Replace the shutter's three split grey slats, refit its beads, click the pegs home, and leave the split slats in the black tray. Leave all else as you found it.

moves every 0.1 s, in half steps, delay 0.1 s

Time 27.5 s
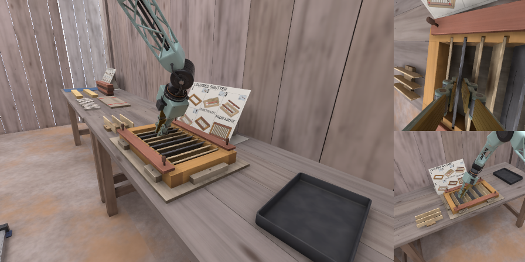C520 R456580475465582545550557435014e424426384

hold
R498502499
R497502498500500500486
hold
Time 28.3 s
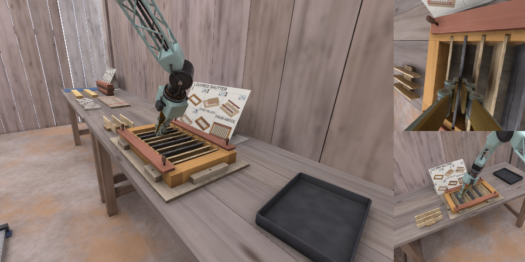C520 R456581475465582546550557435006e424425384

R501498498
R507488492
R514472485
R519456476
R525446470
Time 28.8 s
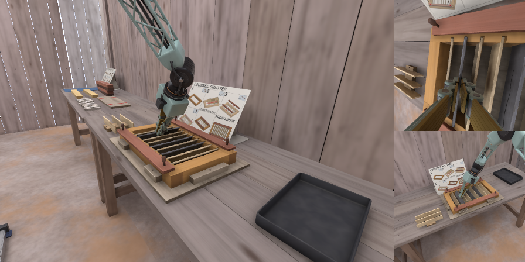C520 R458576472466582546550557435006e424422381

R526436469
R529432471
R540426461497498498500
R557428448491498495500
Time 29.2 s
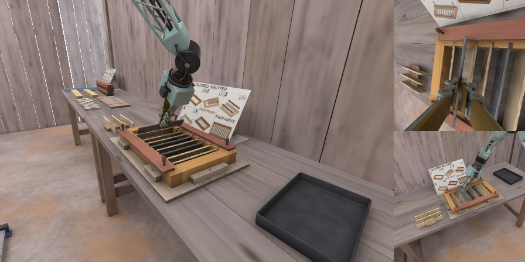C520 R464562465467583545551556435006e423413373

R574450435485498491500
R584480429480498486500
R587498424478498482500
R589502420477498479500
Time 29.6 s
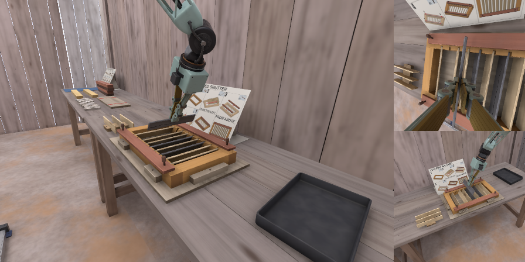C520 R481555450473589535555545430006e426409366

R592500420476498478500
R591502422476498478500
R588502422474498477500
R589502420474498477500
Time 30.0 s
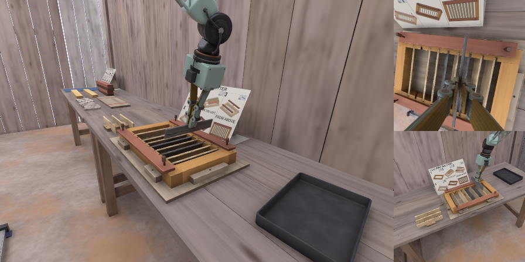C520 R499555433484597521561526425006e429410362

R591500422474498477500
R591502422476498478500
R589500420476498478500
R589502420477498477500
